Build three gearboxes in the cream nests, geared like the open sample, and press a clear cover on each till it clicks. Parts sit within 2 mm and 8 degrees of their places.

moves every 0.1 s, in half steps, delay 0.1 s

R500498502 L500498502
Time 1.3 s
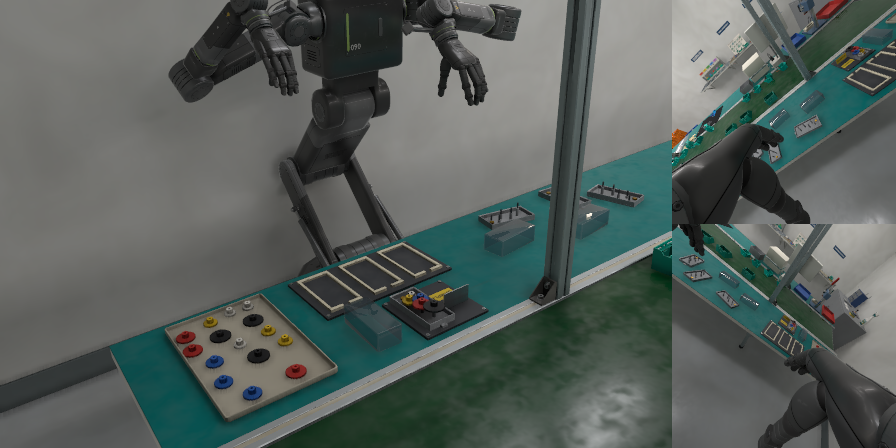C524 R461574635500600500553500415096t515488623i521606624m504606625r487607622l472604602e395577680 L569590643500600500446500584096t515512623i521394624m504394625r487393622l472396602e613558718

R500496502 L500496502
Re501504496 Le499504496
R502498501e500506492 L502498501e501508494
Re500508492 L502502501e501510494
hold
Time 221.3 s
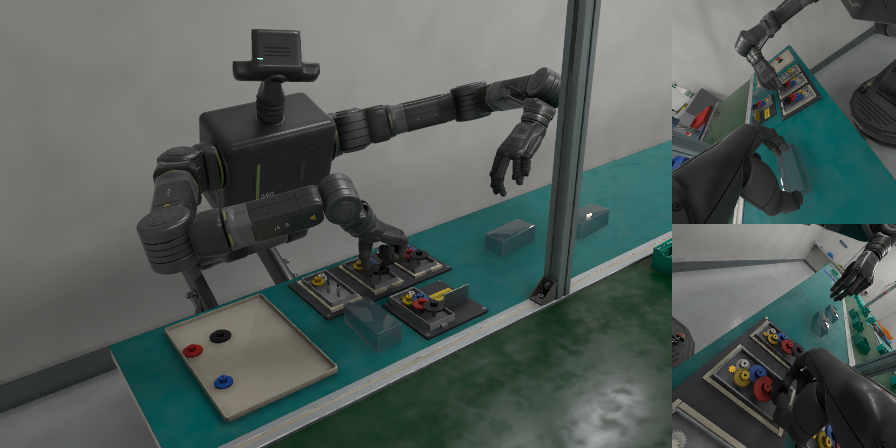C524 R514646525500600500579500562002t517534606i519557608m507545563r490542556l478542551e421607494 L588623574499600500573501568059t515490625i524416625m506416625r490460566l479461560e580597655

Rt500497500i500502500
Rt500496500i499503500
Rt500498500i499504500m500499503r500499502l500499501
Rm500499507r500497503l501498505
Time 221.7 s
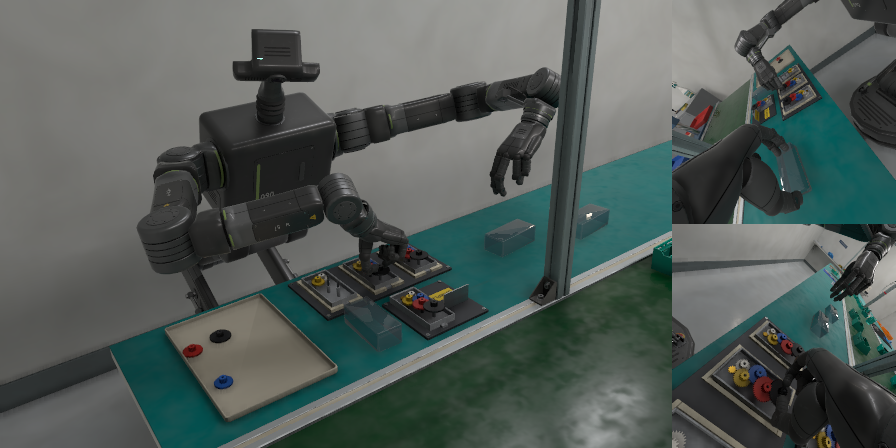C524 R514646525500600500579500562007t517531606i518560608m507545563r490542556l478542551e421607494 L588623574499600500573501568059t515490625i524416625m506416625r490460566l479461560e580597655

Rt500501500m500499509r500499506l500499503
Rm500499507r500499504l501498505
R496496501m500500505r500500503l500499504
Rr500500502
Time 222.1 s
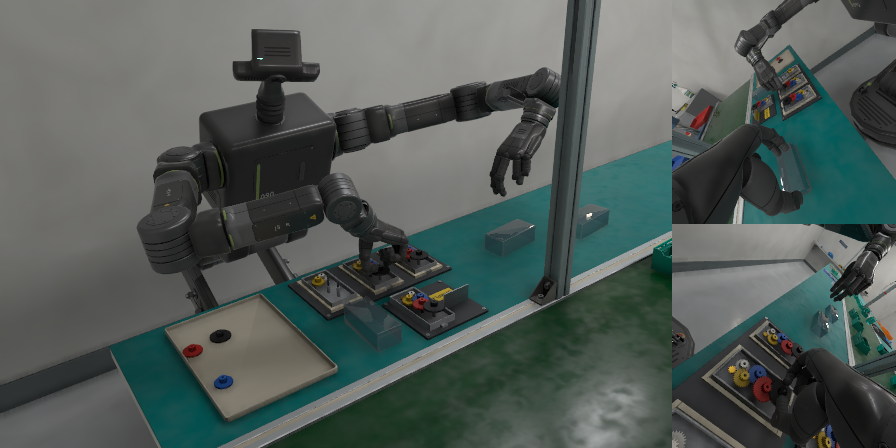C524 R514646525500600500579500562007t517531606i518563608m507543572r490540562l478540556e421607494 L588623574499600500573501568059t515490625i524416625m506416625r490460566l479461560e580597655

R496494501r500500502
R498492499m500500501r500500502l501500501
R496486499r500500502l501500501
R492480494500502500500r500500502
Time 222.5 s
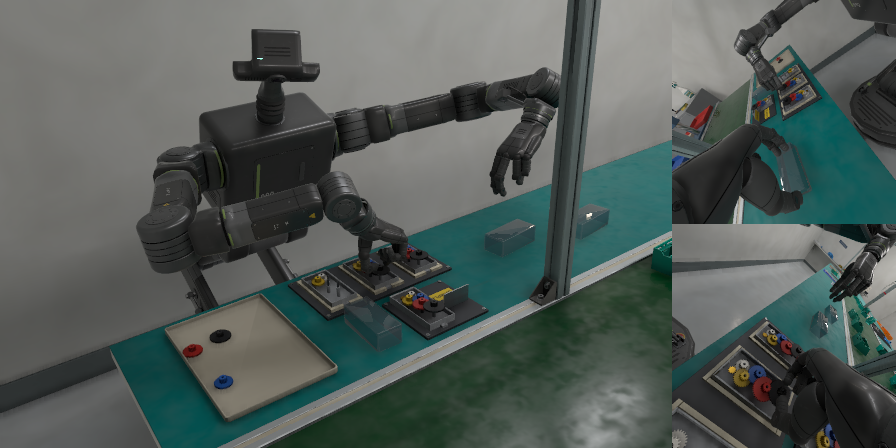C524 R514645524500600500579500562007t517531606i518563608m507543574r490540564l479539559e421606494 L588623574499600500573501568059t515490625i524416625m506416625r490460566l479461560e580597655

R473478476500506500500
R454480454500512500500r500500501e447492494
R435488436500516498500e427494495
R425494428500518500500e418500500
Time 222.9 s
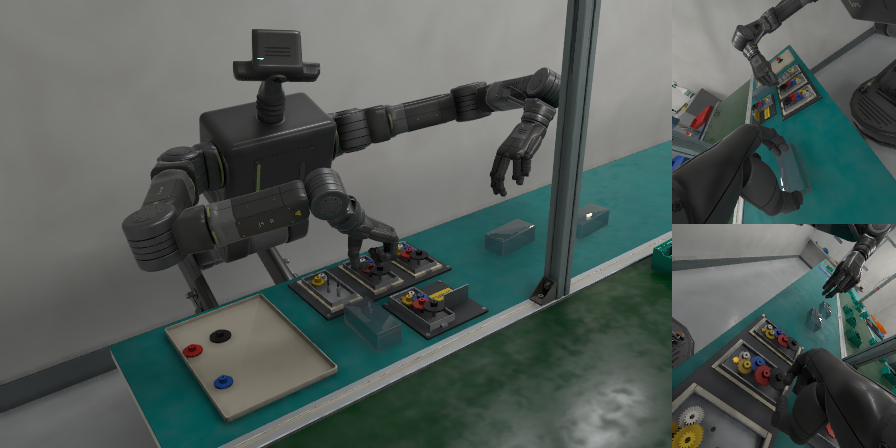C524 R507641518500600500582500557007t517531606i518563608m507543574r490540566l479539559e415605494 L588623574499600500573501568059t515490625i524416625m506416625r490460566l479461560e580597656

R422498425500520500500e417506504
R421498423500520500500e421506507
R423500422500518500500e426504510
R421500423500520500500
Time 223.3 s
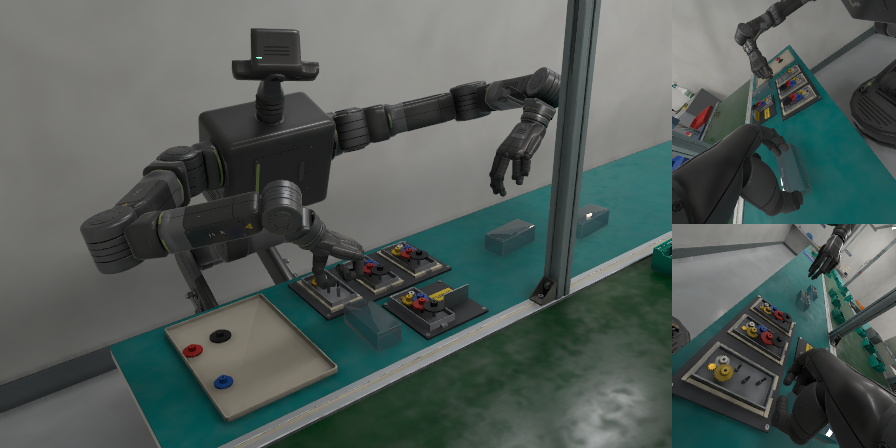C524 R492641501500600500589500545007t517531606i518563608m507543574r490540566l479539559e397605494 L588623574499600500573501568059t515490625i524416625m506416625r490460566l479461560e580597656

R422498425500520500500
R421498423500520502500
R423498422500518502500
R421500421500520500500e453498518
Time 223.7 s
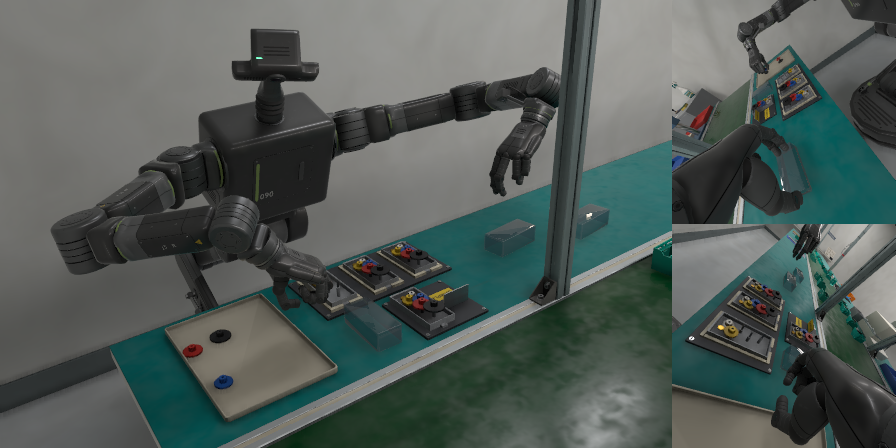C524 R476641485500600500595500532007t517531606i518563608m507543574r490540566l479539559e383606497 L588623574499600500573501568059t515490625i524416625m506416625r490460566l479461560e580597656

R421500423500520500500e453496520
R424498424498520500500e465496515
R424500424498518500500e472500513
R424500424500518500500
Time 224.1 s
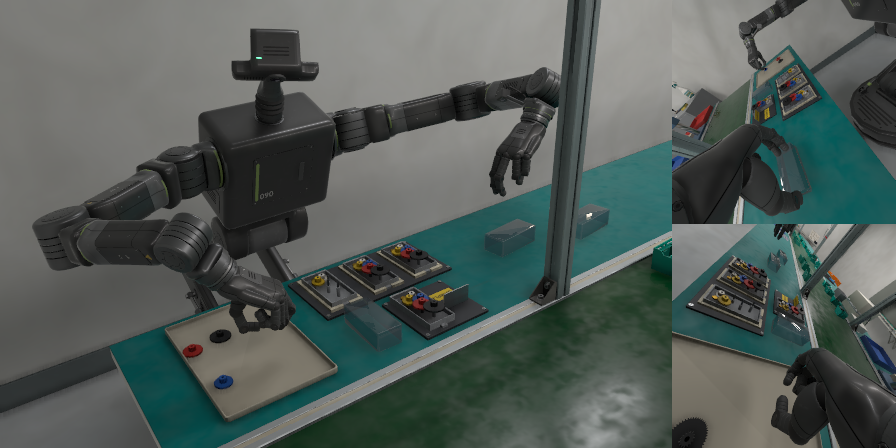C524 R460641468500600500598500518007t517531606i518563608m507543574r490540566l479539559e373606501 L588623574499600500573501568059t515490625i524416625m506416625r490460566l479461560e580597656

R432504434500514500500
R443514446500508500500
R462516462
R476514477
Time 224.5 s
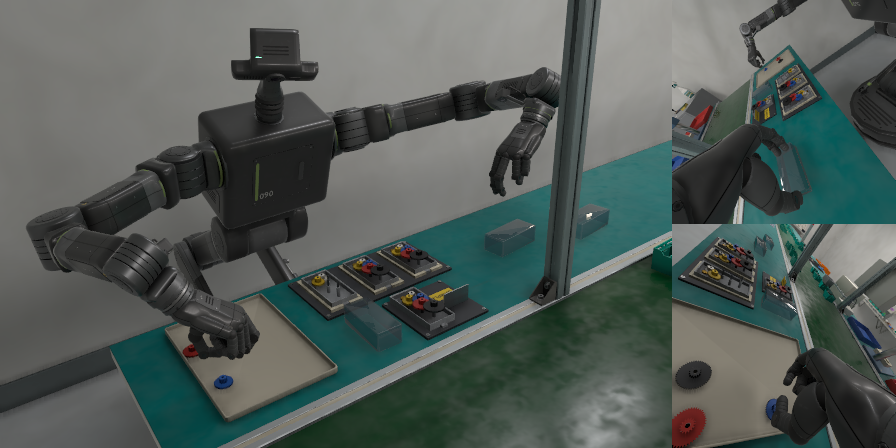C524 R447643455501600501600499509007t517531606i518563608m507543574r490540566l479539559e369607503 L588623574499600500573501568059t515490625i524416625m506416625r490460566l479461560e580597656

R489508490499500502500
R496502499
hold
hold
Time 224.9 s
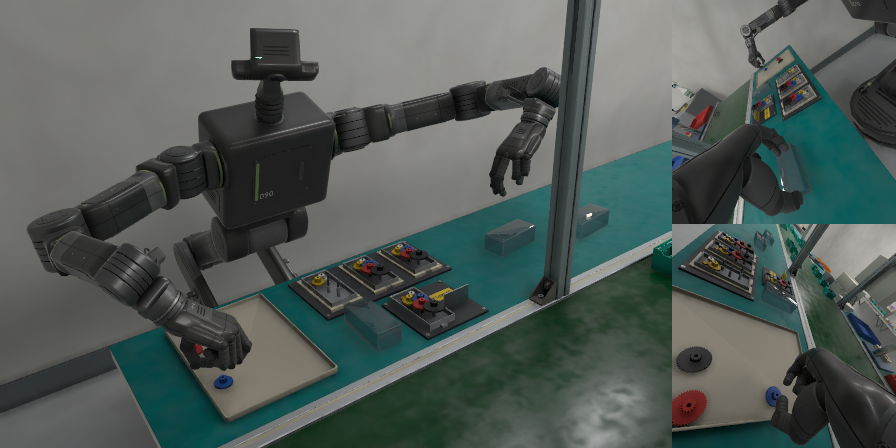C524 R445645452500600500600500510007t517531606i518563608m507543574r490540566l479539559e369608502 L588623574499600500573501568059t515490625i524416625m506416625r490460566l479461560e580597656

hold
hold
hold
R500498502
R502498501
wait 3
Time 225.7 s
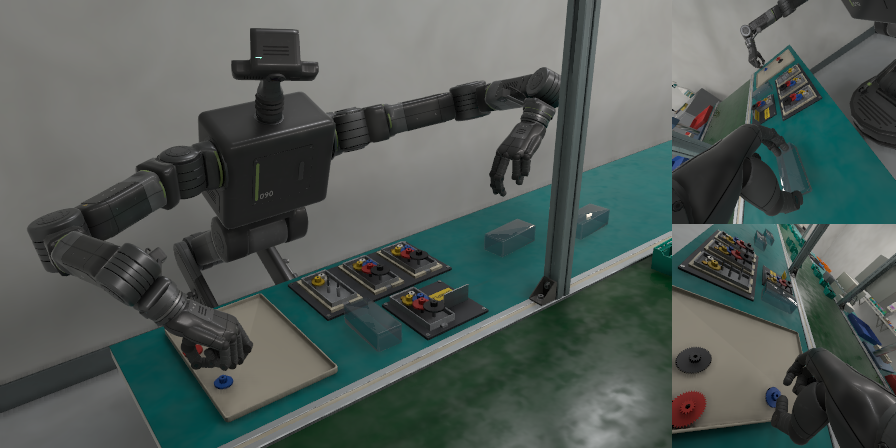C524 R446645452500600500600500509007t517531606i518563608m507543574r490540566l479539559e370608502 L588623574499600500573501568059t515490625i524416625m506416625r490460566l479461560e580597656

R500506500
R500518498
R500528498
R501530498500500498500
R500524500
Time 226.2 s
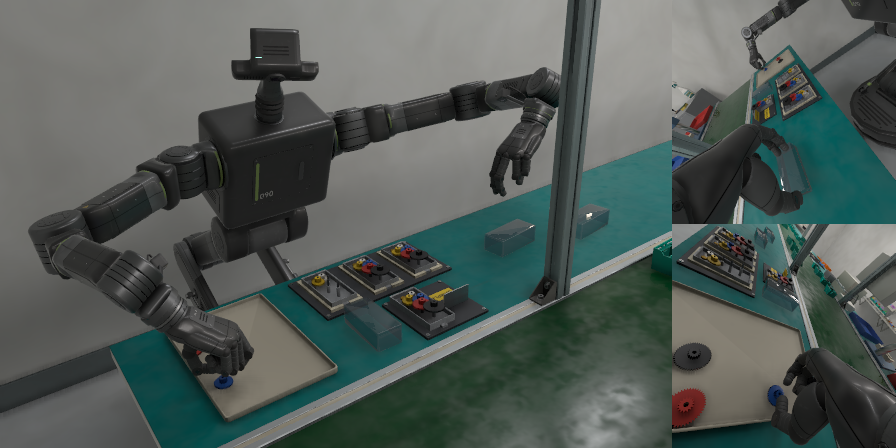C524 R446649452500600500600500509007t517531606i518563608m507543574r490540566l479539559e370609502 L588623574499600500573501568059t515490625i524416625m506416625r490460566l479461560e580597656

R500512500
hold
hold
R499498502t500502501i500497500
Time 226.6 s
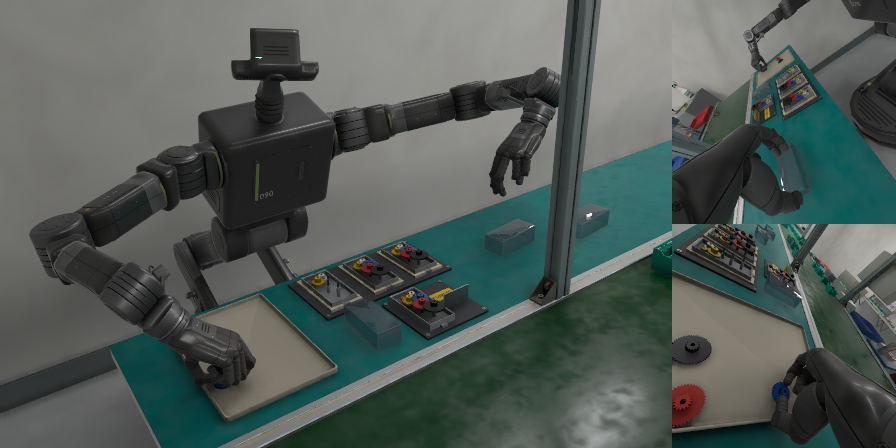C524 R446653452500600500600500509007t517531606i518563608m507543574r490540566l479539559e370610502 L588623574499600500573501568059t515490625i524416625m506416625r490460566l479461560e580597656

Rt500505501i500495500
Rt500505500i501495500
Ri501495500
Rt500498499i500499499
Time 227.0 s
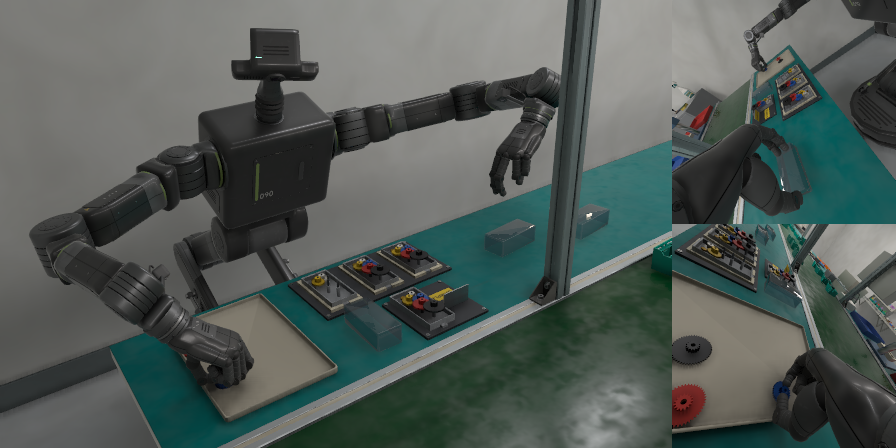C524 R446653452500600500600500509001t517535607i518559608m507543574r490540566l479539559e370610502 L588623574499600500573501568059t515490625i524416625m506416625r490460566l479461560e580597656

Rt500500498i500497498m500500499r500500499
Rt501503497i501496497m500500497r500500497l500500497
Ri501496498
Rt501505499i501496499m500500497r500500497
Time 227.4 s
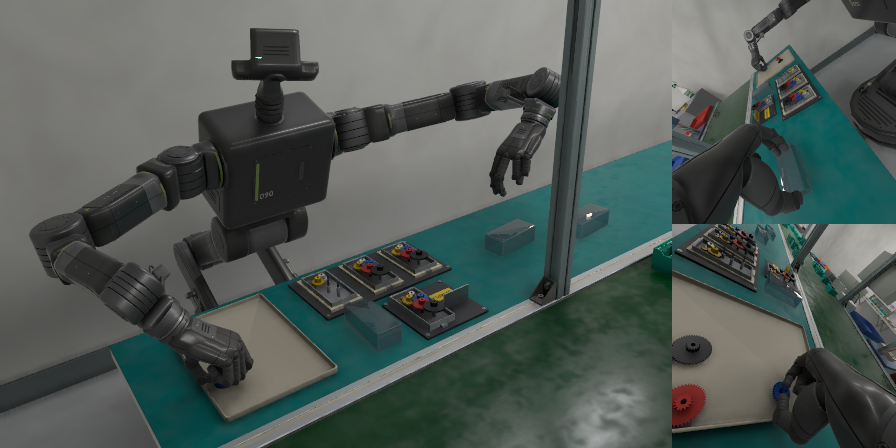C524 R446653452500600500600500509001t517534605i519557607m507543572r490540564l479539558e370610502 L588623574499600500573501568059t515490625i524416625m506416625r490460566l479461560e580597656

R499492502m500500497r500500497l501501498
R501486504i500496499m500500497l501501498
R508474515500496500500i500495498m500500497r500500497l501501498
R517466529500492500500t501505498m500500497r500500497l500500498e501484498
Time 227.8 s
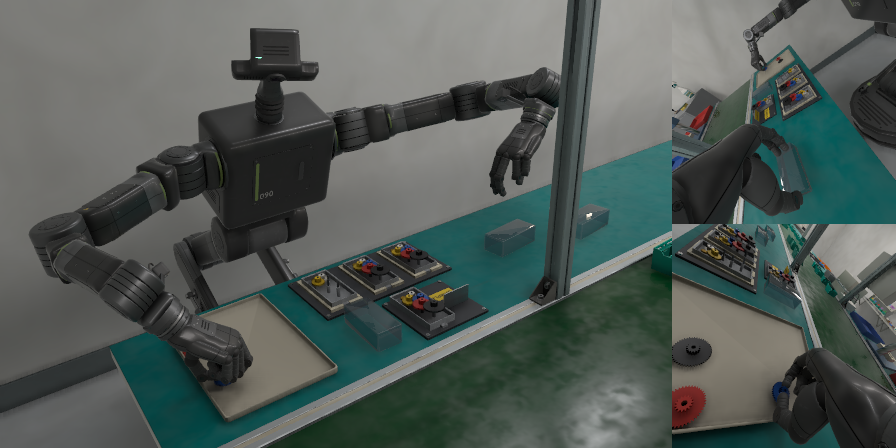C524 R446651452500600500600500510000t518535606i519556608m507543568r490540561l479540555e370610502 L588623574499600500573501568059t515490625i524416625m506416625r490460566l479461560e580597656

R534474553500484500500
R545488575500478500500m500500497r500501498l500500498
R555496589500474500500
R555498591500474500500
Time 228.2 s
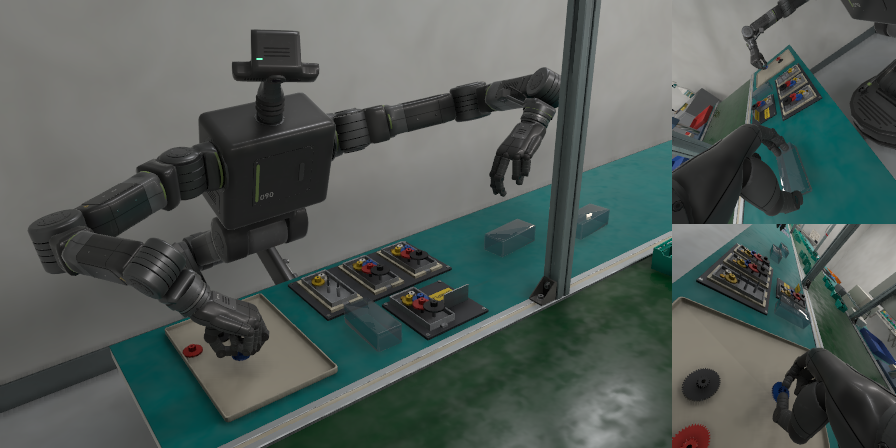C524 R454647464500600500598500522000t518535606i519556608m507543565r490540558l479540553e370608502 L588623574499600500573501568059t515490625i524416625m506416625r490460566l479461560e580597655

R555498591502472500500m500501498r499501499l500501499e520500491
R555496589502472500500e526498487
R553490588500474500500e532496486
R553484590500474500500m500501499r500501499l500501499e539498482
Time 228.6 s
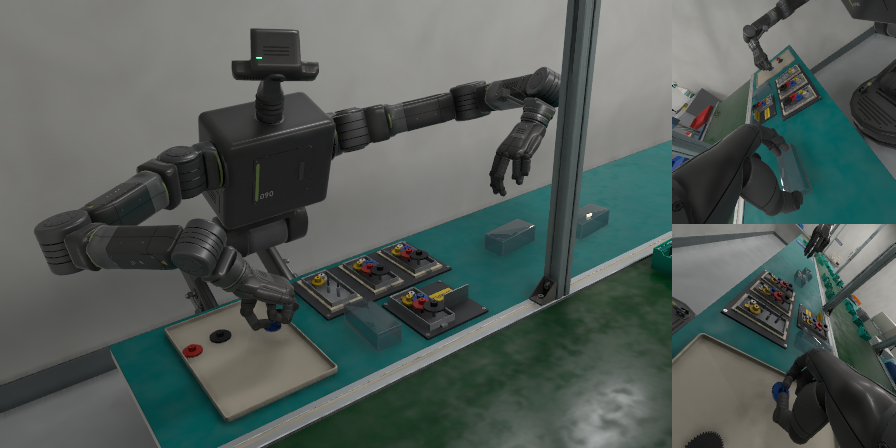C524 R465647483500600500591500541000t518535606i519556608m507544563r490541557l478541552e373608501 L588623574499600500573501568059t515490625i524416625m506416625r490460566l479461560e580597656

R553472588501472498500e543494483
R553472588502472500500e551492481
R554472586500474500500
R552484586500474500500
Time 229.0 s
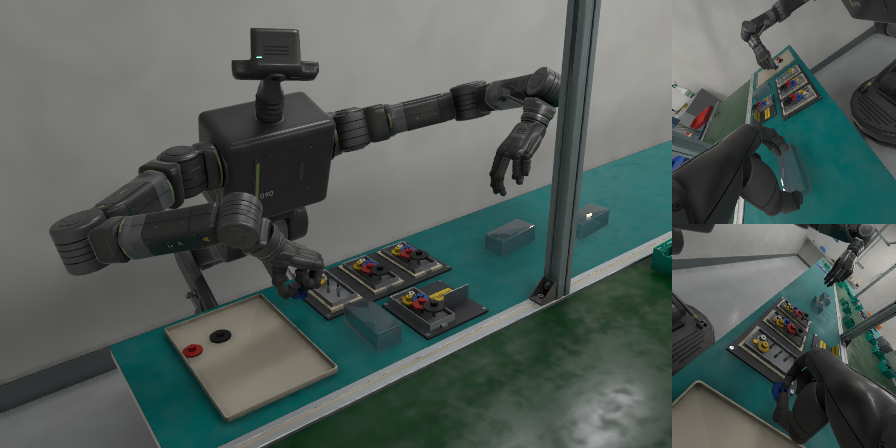C524 R476642502500600500581500558000t518535606i519556608m507545562r490542556l478542551e382607497 L588623574499600500573501568059t515490625i524416625m506416625r490460566l479461560e580597656

R552494584502476500500
R545504575502480500500
R530510554
R516512531500496498500e520500497
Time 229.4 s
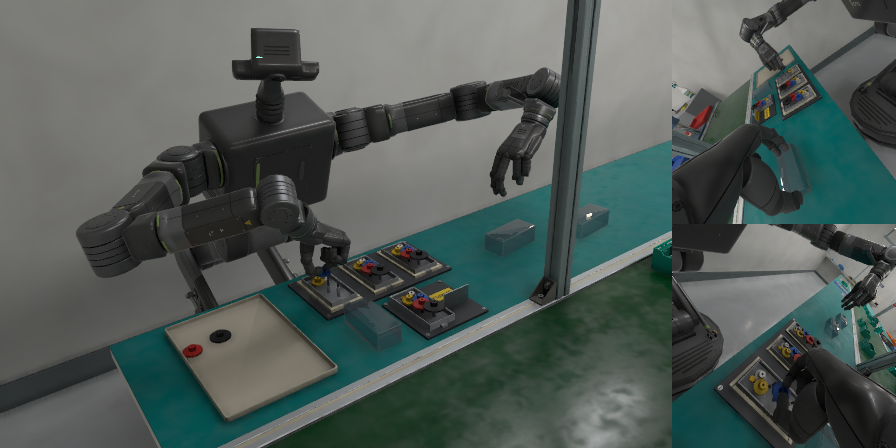C524 R487642518500600500571500570000t518535606i519556608m507545562r490542556l478542551e395607494 L588623574499600500573501568059t515490625i524416625m506416625r490460566l479461560e580597656

R505508513
R501504504
hold
hold
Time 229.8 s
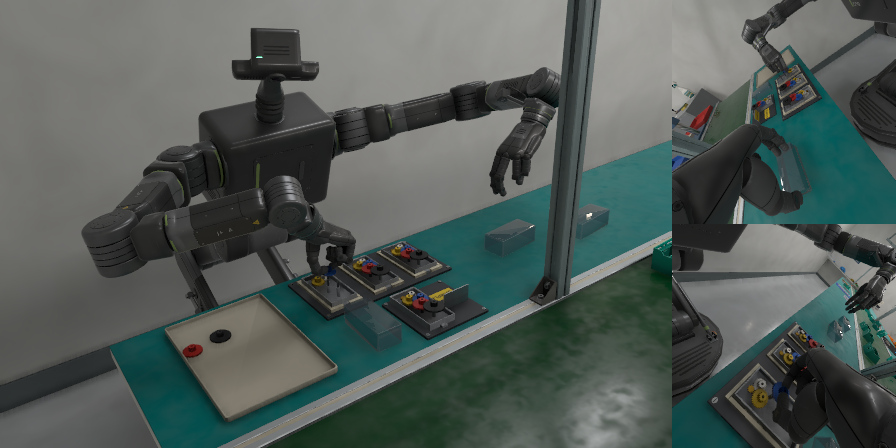C524 R488644521500600500571500571000t518535606i519556608m507545562r490542556l478542551e397607494 L588623574499600500573501568059t515490625i524416625m506416625r490460566l479461560e580597656

hold
hold
hold
R496498499
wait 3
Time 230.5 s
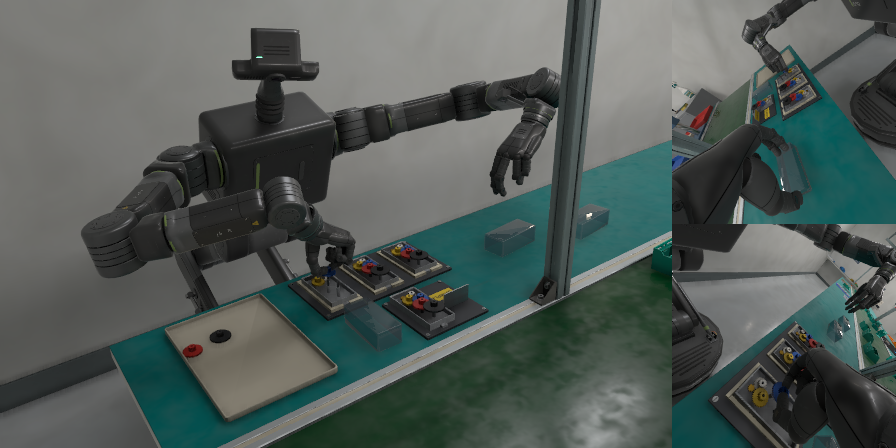C524 R488644521500600500571500571000t518535606i519556608m507545562r490542556l478542551e397607494 L588623574499600500573501568059t515490625i524416625m506416625r490460566l479461560e580597656

R496500501
R496502501
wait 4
R499500502
R499506502
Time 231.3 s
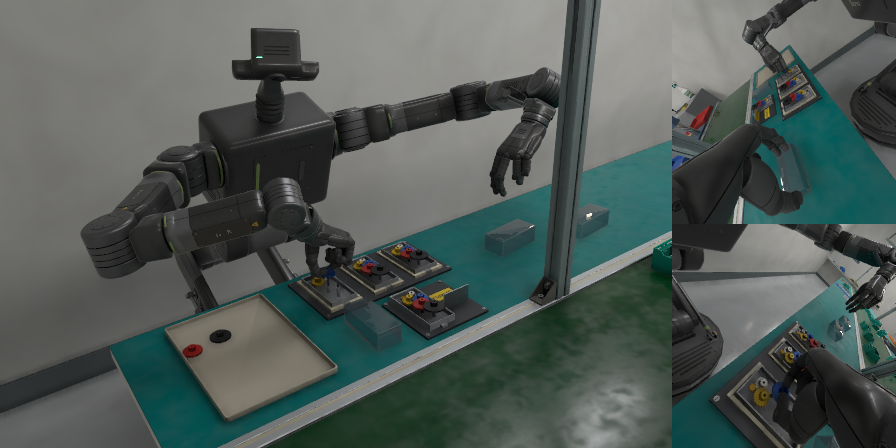C524 R488644521500600500571500571000t518535606i519556608m507545562r490542556l478542551e397607494 L588623574499600500573501568059t515490625i524416625m506416625r490460566l479461560e580597656

R499512502
R498516500
R496516501500500500500t500503499i501496498r500501500
R496510501t500501499i500499499
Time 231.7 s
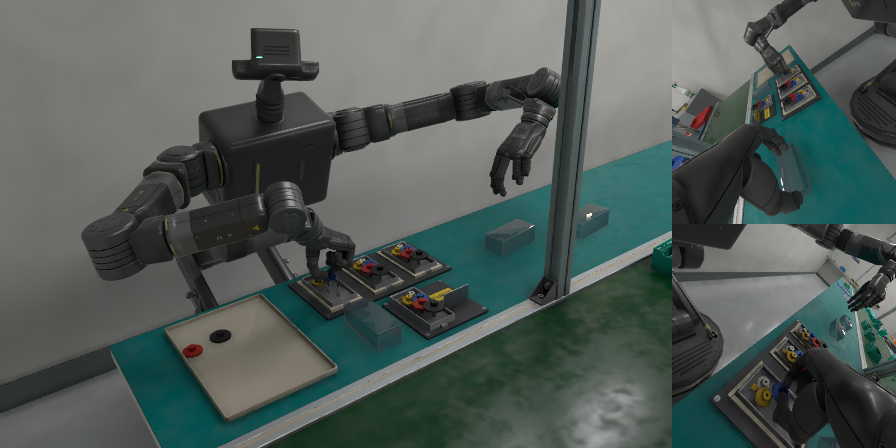C524 R488647521500600500571500571000t518535606i519556608m507545562r490542556l478542551e397609494 L588623574499600500573501568059t515490625i524416625m506416625r490460566l479461560e580597656

R498502500t500499500i500501500r500499500
Rt500499500r500499500
Rt501498500i500502500
Rt500497500i499503500
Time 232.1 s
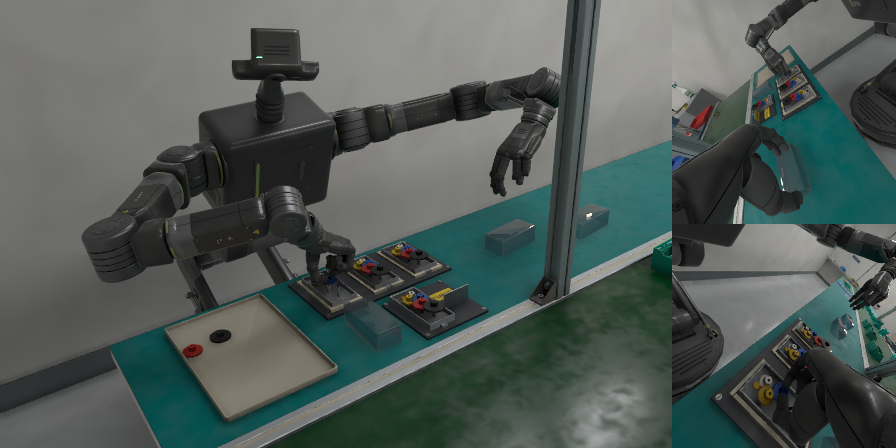C524 R488648521500600500571500571002t517534606i518557608m507545562r490542556l478542551e397609494 L588623574499600500573501568059t515490625i524416625m506416625r490460566l479461560e580597656

Rt500496500i499504500
Rt500498500i500504500m500499502r500500502l500499501
Ri500503500m500499507r500500504l500498504
Rt500501500m500499508r500499504l501497504
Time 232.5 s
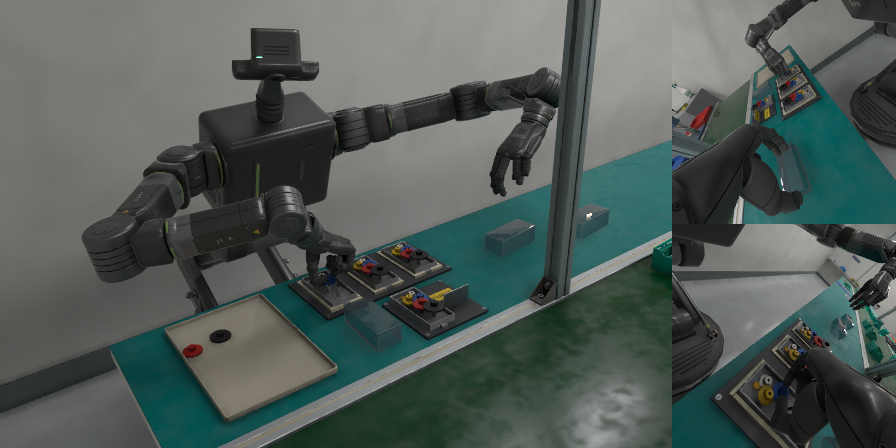C524 R488648521500600500571500571008t518530606i518561608m507545562r490542557l478542551e397609494 L588623574499600500573501568059t515490625i524416625m506416625r490460566l479461560e580597656

R496496499m500499507r500499506l501498505
R496494499m499500505l500500503
R496492499m499500504r500500504l500500503
R498486499
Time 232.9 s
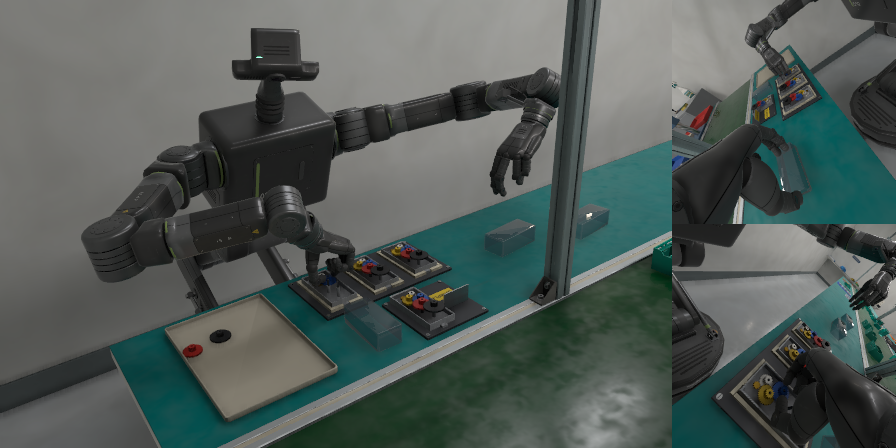C524 R488648521500600500571500571007t518531606i518563608m507543571r490540563l479539557e396609494 L588623574499600500573501568059t515490625i524416625m506416625r490460566l479461560e580597656

R493476498500504500500r500500502l500500502
R480470486500512500500l501500502
R463470474500522500500
R446480464500532500500
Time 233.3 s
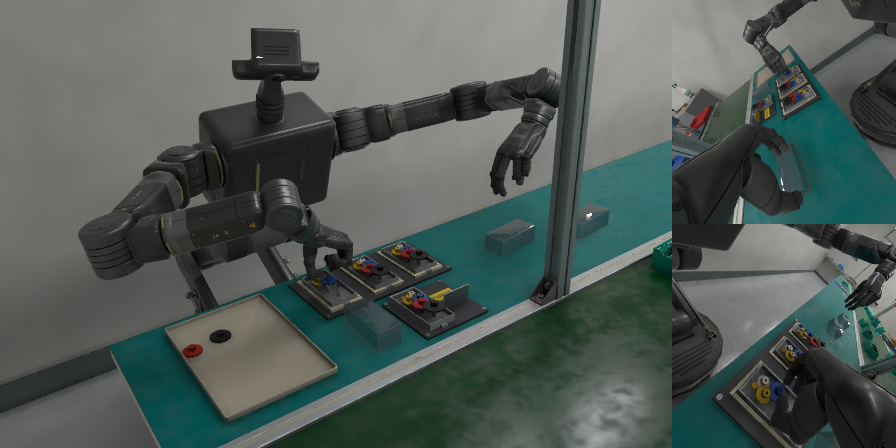C524 R486644519500600500573500568007t518531606i518563608m506543574r490541565l478539559e394607494 L588623574499600500573501568059t515490625i524416625m506416625r490460566l479461560e580597656

R436490456500538500500e417490522
R433498453500540500500e416492529
R435498452500538500500e421494532
R435498452500538500500
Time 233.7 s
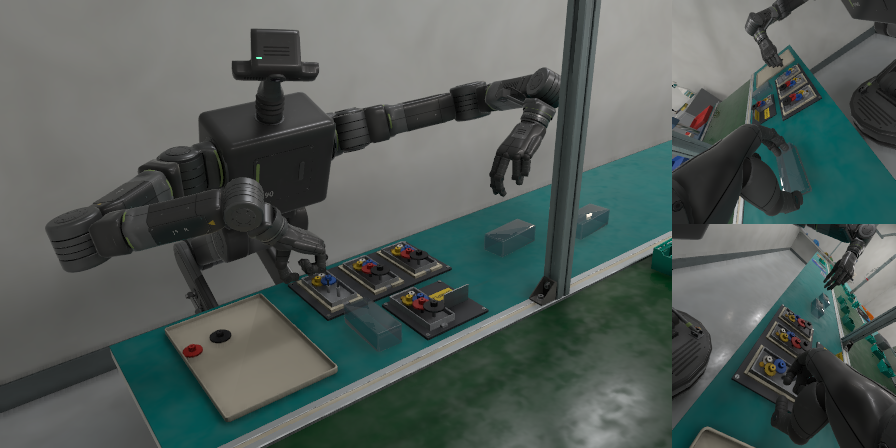C524 R474641510500600500588500547007t518531606i518563608m506543574r490540566l479539560e378606499 L588623574499600500573501568059t515490625i524416625m506416625r490460566l479461560e580597656

R435498452500540500500
R435498452500540500500
R433498453500540500500
R433498453500540500500
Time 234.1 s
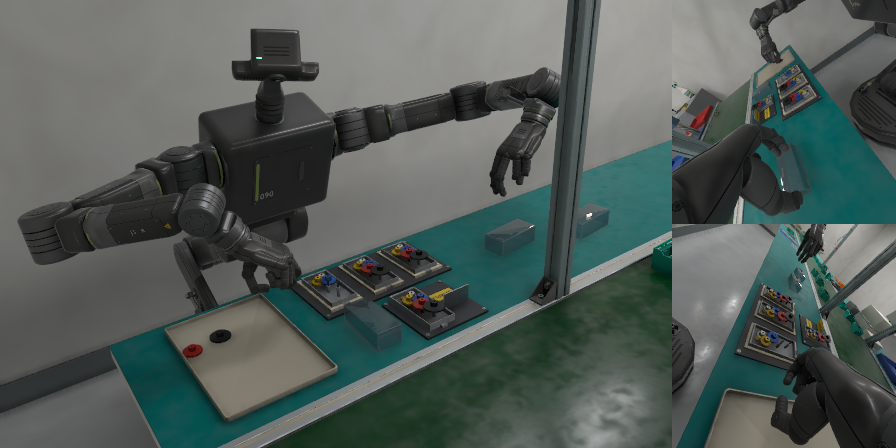C524 R461641500500600500598500520007t518531606i518563608m506543574r490540566l479539560e363605506 L588623574499600500573501568059t515490625i524416625m506416625r490460566l479461560e580597655

R435498452500538500500
R435498454500538500500
R435498454498540500500
R435498452498540500500
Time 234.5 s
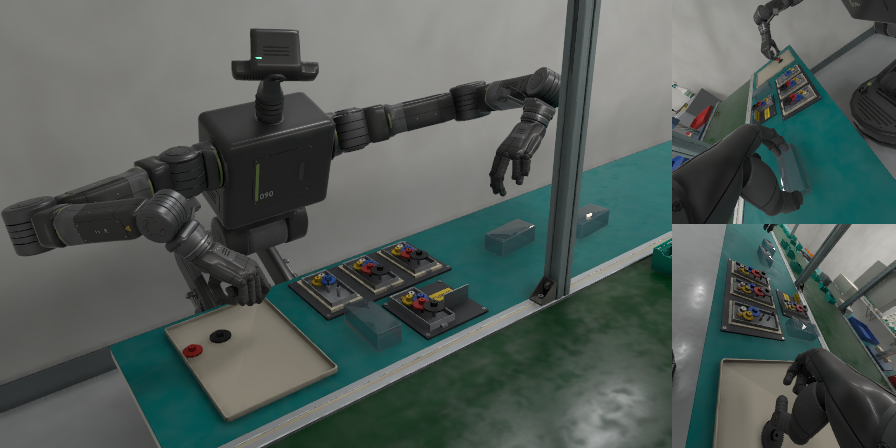C524 R448641490501600501600499492007t518531606i518563608m506543574r490540566l479539560e351605515 L588623574499600500573501568059t515490625i524416625m506416625r490460566l479461560e580597655

R437500454500536502500
R440506455500528502500
R445512460500518500500
R455516470500510500500
